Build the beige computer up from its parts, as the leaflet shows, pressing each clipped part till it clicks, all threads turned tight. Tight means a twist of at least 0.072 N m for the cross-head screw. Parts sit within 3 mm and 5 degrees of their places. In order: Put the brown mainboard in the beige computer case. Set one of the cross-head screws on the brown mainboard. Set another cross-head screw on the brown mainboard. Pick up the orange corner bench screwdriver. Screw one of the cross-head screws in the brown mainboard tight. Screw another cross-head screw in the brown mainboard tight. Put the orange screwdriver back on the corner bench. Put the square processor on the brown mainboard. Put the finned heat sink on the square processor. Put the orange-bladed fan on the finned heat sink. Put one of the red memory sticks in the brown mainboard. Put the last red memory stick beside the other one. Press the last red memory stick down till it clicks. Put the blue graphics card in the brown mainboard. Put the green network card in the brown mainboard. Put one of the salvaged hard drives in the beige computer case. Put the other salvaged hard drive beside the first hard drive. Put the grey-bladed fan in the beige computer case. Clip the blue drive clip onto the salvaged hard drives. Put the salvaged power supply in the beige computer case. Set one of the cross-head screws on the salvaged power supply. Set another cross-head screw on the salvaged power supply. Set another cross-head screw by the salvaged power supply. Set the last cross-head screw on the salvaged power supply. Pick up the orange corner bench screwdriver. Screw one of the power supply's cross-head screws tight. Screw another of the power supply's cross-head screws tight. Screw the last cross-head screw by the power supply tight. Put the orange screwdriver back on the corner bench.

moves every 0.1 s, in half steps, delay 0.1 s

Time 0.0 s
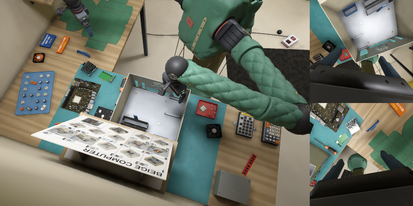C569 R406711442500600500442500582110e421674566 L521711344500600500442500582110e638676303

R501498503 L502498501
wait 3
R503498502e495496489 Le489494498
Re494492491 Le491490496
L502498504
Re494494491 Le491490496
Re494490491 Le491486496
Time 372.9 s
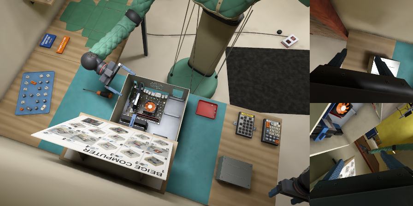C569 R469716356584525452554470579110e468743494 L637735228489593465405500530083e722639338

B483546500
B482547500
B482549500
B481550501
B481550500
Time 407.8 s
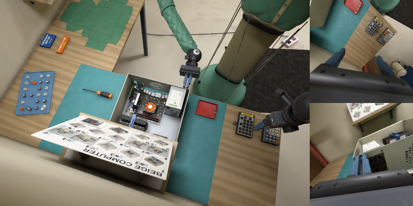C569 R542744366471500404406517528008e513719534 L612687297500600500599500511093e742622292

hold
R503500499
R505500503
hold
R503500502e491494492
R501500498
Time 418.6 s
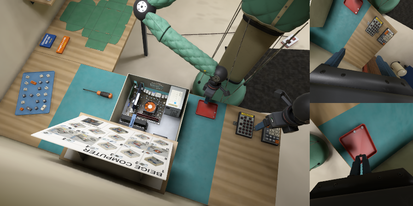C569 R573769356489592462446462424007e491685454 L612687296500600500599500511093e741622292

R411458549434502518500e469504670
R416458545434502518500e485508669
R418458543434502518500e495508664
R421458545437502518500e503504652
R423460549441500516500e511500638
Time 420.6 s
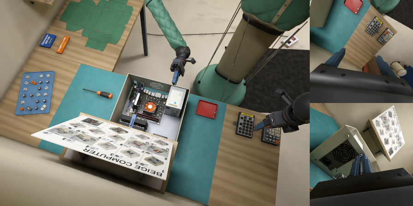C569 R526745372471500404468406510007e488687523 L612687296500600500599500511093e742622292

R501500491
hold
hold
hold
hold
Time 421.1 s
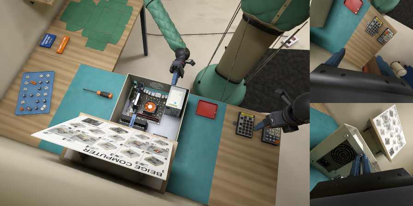C569 R525745370471500404468406510007e488688522 L612687297500600500599500511093e742622292

R503498499
hold
R504498498
R504498498
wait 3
R503498502
hold
hold
R504498501493500486500
R506500499489500471500e501506491
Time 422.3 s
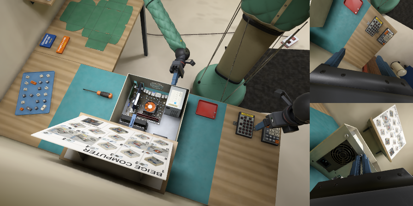C569 R525745370471500404467406510007e488688522 L612687296500600500599500511093e742622292

R506500499489500463500
R506500499490500464500
R503498499494500477500
R503498499
R503498499498500499500
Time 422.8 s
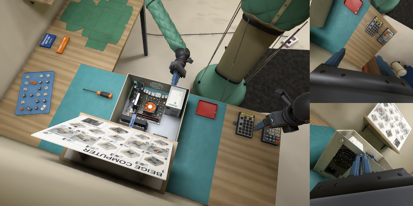C569 R525746370471500404443419517007e489689523 L612687297500600500599500511093e742622292

R504498501
hold
hold
R504498501499500502510
R504498501499500502507
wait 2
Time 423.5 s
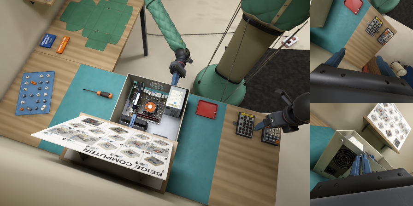C569 R525746370471500404444419517009e489689523 L612687296500600500599500511093e742622292

R506500502
R515502513507498500500
R530506523516498501500
R554514517534496504500e487482487
R578522502550492505500e481480456
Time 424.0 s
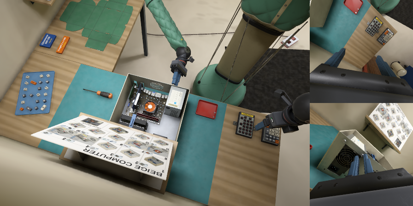C569 R528746373472505404444418513014e489688524 L612687296500600500599500511093e742622292

R590522491560490504500e475476430
R590524491563490504500e476476411
R592528490565490503500e477476388
R595528485567488502500e482474362
R596530473567486502500e489472338
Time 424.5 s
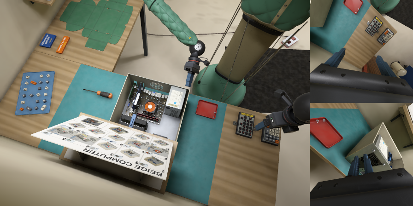C569 R549753372478550417447422467014e484683506 L612687296500600500599500511093e742622292

R597532460568484500500e499468316
R595534446564482498500e515466307
R589532432561480495500
R584532426558480493500
R582528425555482494500
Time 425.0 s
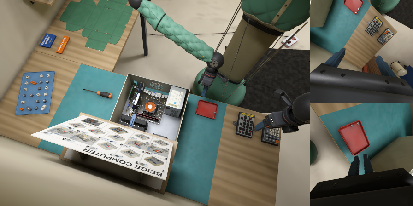C569 R572762360489588454456454423014e486677461 L612687296500600500599500511093e742622292

R579524430551482493500
R573522438546484493500
R557518454536488493500e557498406
R536510471522492496500e538498441
R516502487511496498500e520504475
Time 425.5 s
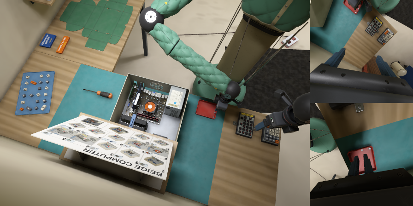C569 R591768343499600494468494405014e502674424 L612687296500600500599500511093e742622292

Re510510492
R505500503
hold
hold
hold
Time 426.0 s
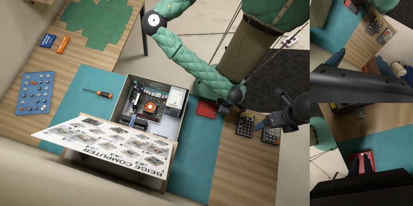C569 R593769341500600499470499405014e504673421 L612687297500600500599500511093e741622292

hold
R505504496
hold
R503502499
hold
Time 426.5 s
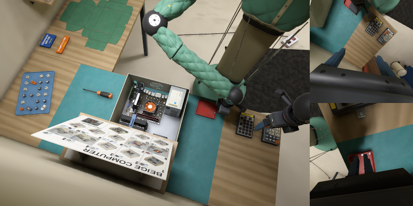C569 R593769341500600499470499405014e505674420 L612687296500600500599500511093e742622292

hold
R491516506
R482534509
R479542510
R484538506
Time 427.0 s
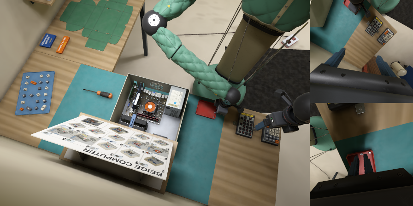C569 R591773342500600499469499405014e504675422 L612687297500600500599500511093e741622292

R493534503
R500528500
R504518501
R504512501
hold
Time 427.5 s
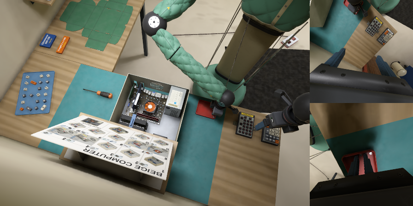C569 R588781342500600499470499405014e505680424 L612687296500600500599500511093e742622292

hold
hold
hold
hold
R503498502
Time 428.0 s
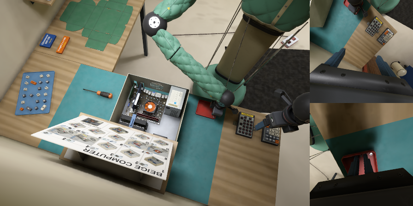C569 R588781343500600499470499405014e505680424 L612687296500600500599500511093e742622292

hold
hold
hold
R503500502502500501486
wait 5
R502470508497500501500
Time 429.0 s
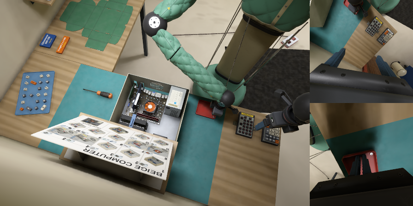C569 R588781343500600500469500405007e505680424 L612687296500600500599500511093e742622292

R495444521494500501500e472468520
R474444550486498503500e451466554
R455464573476498508500
R432488572457500514500e434484612
R421504553444500518500e444496619
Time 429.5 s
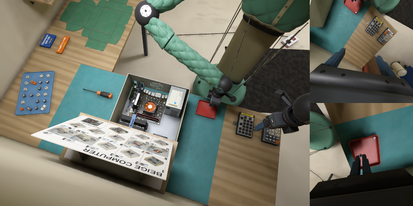C569 R581771354496599485470485406007e495673435 L612687296500600500599500511093e741622292

R418508543442500518500e454516633
R418508539440500517500e465532645
R423508535442500518500
R426508534443498520500
R426506537442498518500
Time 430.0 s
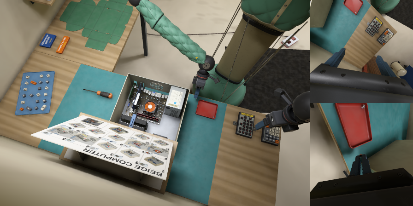C569 R559772365482576438477436427007e484678470 L612687297500600500599500511093e742622292

R425504539442500518500e505540639
R426502542444500518500e512534622
R425502543444500518500e516530608
R425502543444500518500e520528588
R426502544442500518500e520528567
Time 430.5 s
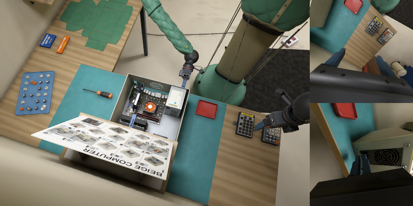C569 R539773375473533410490406468007e486687505 L612687297500600500599500511093e742622292

R438502528451498515500e515524532
R452502499466498511500
R467500480481500507500
R483500482491502503500
R493500493
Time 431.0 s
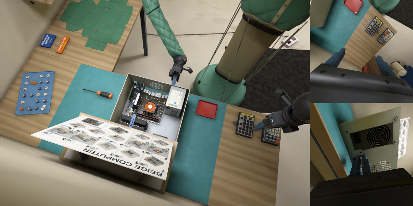C569 R525773377472501404500400500007e489692513 L612687296500600500599500511093e742622292

hold
hold
hold
hold
R498502484
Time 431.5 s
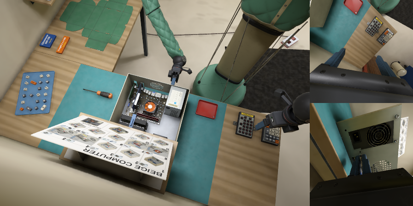C569 R524773377472500404500400500007e489693513 L612687297500600500599500511093e742622292

R496504471
R496502471
R498500482
R500498493
R501498496
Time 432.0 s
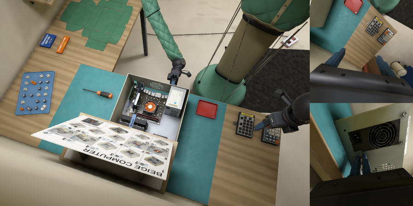C569 R523774372472500404500400500007e490694510 L612687296500600500599500511093e742622292

hold
hold
R503498499
R503498502
hold
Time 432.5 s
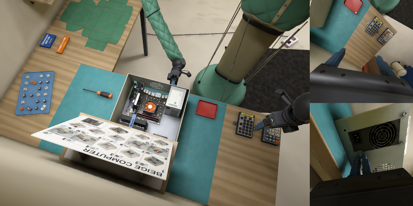C569 R523774372472500404500400500007e490694510 L612687296500600500599500511093e742622292

hold
R503498499
R502498497
hold
hold
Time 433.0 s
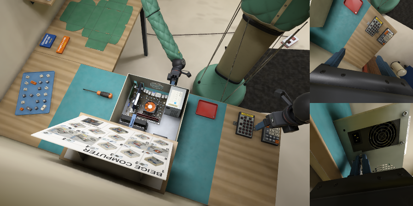C569 R523773372472500404500400500007e490694510 L612687297500600500599500511093e742622292

hold
R503498499
R502498497
Re499500480
hold
R503498499
hold
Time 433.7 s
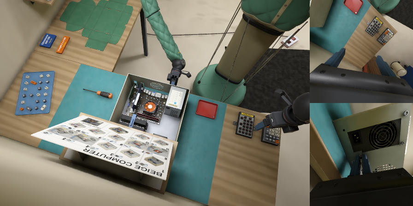C569 R523773371472500404500400500007e489694509 L612687296500600500599500511093e742622292

hold
hold
hold
R503498502
hold
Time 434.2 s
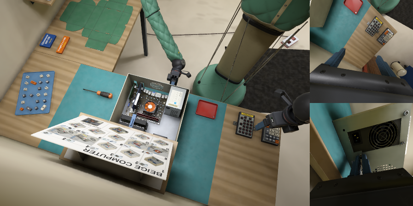C569 R523773371472500404500400500007e489694509 L612687296500600500599500511093e742622292

hold
R504500501495500487500
R504500501490500472500
R504500501489500463500
R504500501490500464500
R504500501491500477500
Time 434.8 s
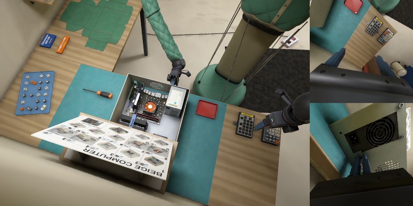C569 R523774371472500404483402505007e490695510 L612687297500600500599500511093e742622292

hold
hold
R504498501500498500510
R504498501500498500507
hold
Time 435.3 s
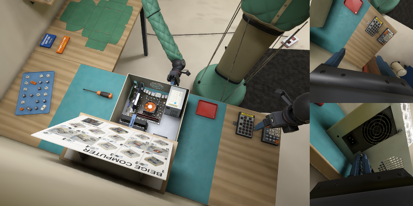C569 R523774371472499404473404509011e490695510 L612687296500600500599500511093e742622292

R502500501
R503500502
R514498515506500499500e494492494
R529498522516500498500
R551494510532498495500
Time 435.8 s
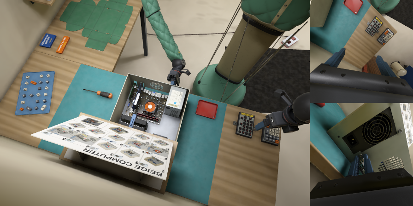C569 R524774372472501404472404507014e490695511 L612687296500600500599500511093e742622292

R573494496548496494500
R582492486555496494500e478466451
R583494484558496493500e476462425
R581494480558494493486e476458407
R581494477558494493500e480456387
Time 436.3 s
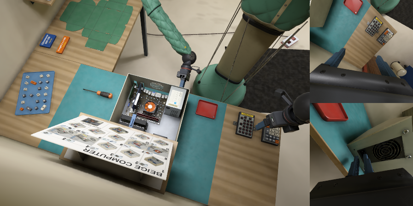C569 R540773372475540412468411469014e486687504 L612687297500600500599500511093e742622292

R581494473558494493500e486454367
R582498461557494490500e495450347
R584498448560494490500e508444324
R582498432558492489500e522442317
R579500426556492489500e536444322
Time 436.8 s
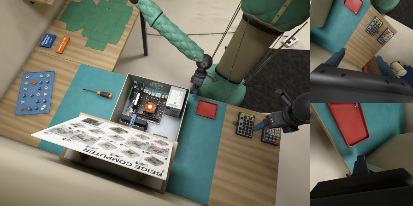C569 R561772363485580442465441427000e484676469 L612687296500600500599500511093e742622292

R574502422553492490500e549454335
R574498420550492490500e561464346
R573496424548492489500e568474360
R565496436543494490500e569488385
R546498457532496492500
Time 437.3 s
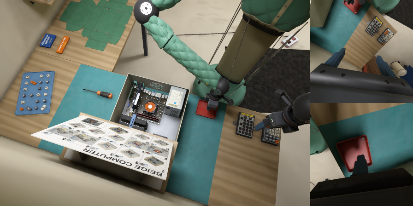C569 R580772343496599484469484406000e497665427 L612687296500600500599500511093e742622292

R530498474519498496500
R514498490
hold
R502498504500500500500
hold
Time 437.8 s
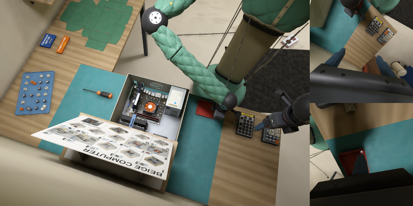C569 R587772336500600500470500405000e504664416 L612687296500600500599500511093e741621292

R503502502
R503520499
R502540497
R504546498
R503538499
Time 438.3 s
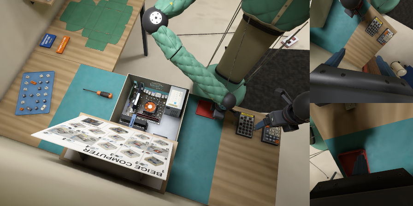C569 R586776336500600500470500405000e506667416 L612687297500600500599500511093e742622292

R502524501
R501512506
R499506512
R495506518e494504508
R493506522
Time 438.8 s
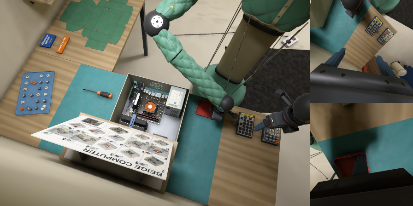C569 R586781336500600500470500405000e506670416 L612687296500600500599500511093e742622292

R492506519
R493502514
R494500513
R498486511
R503466507
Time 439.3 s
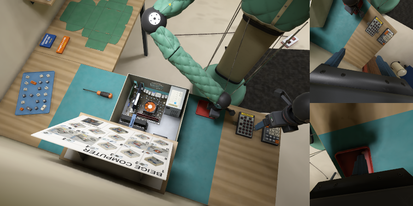C569 R583781341500600500470500405000e504669419 L612687297500600500599500511093e741622292

R503448502
R503440502
R503456502
R502482501
hold
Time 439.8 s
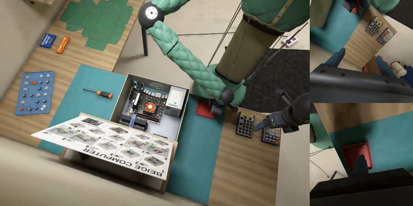C569 R583770341500600500470500405000e501663420 L612687296500600500599500511093e742622292

R503500499
R506502499500500500514
R512514493
R516530487e518522483
R518538483
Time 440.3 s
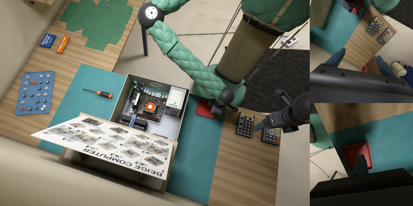C569 R584771341500600500470500405000e501664420 L612687296500600500599500511093e742622292

R517538482
R513532492
R508528498
R503518502
R502512501
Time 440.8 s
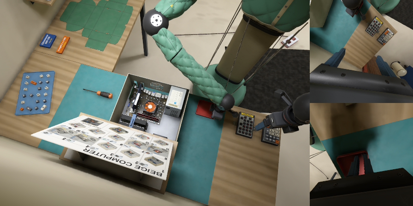C569 R586780337500600500470500405014e506669416 L612687296500600500599500511093e741622292

R502506501
hold
hold
hold
hold
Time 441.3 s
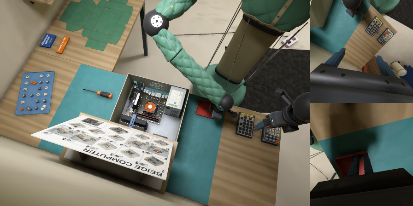C569 R586782338500600500470500405014e506670416 L612687297500600500599500511093e742622292

hold
hold
hold
R503500502500500500486
hold
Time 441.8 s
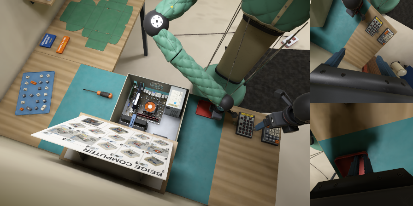C569 R586782337500600500470500405014e506670416 L612687296500600500599500511093e742622292

hold
hold
hold
hold
R504500501502500501511
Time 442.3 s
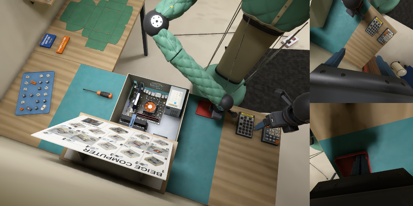C569 R586782338500600500470500405003e506670416 L612687297500600500599500511093e742622292

hold
hold
hold
hold
hold
hold
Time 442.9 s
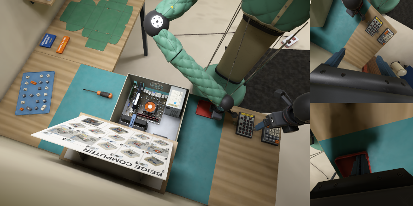C569 R586782338500600501470501405003e506670416 L612687296500600500599500511093e742622292

hold
R502494501
R503484502
R504474501
R508464498
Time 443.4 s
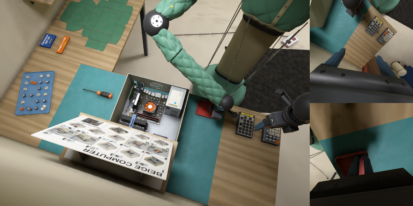C569 R586780338500600501470501405014e506670416 L612687296500600500599500511093e742622292

R511458498
R514454497e499482494
R513460499e499482494
R508476498
hold
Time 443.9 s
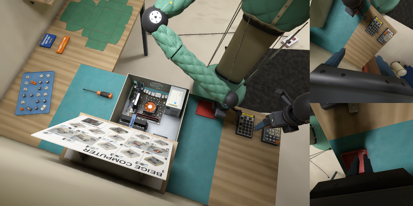C569 R588770337500600500470500405014e505664415 L612687296500600500599500511093e742622292

hold
R504500498499526502500
R504500493499552502500
R504500491500562500500
R505498489500562500500e506528506
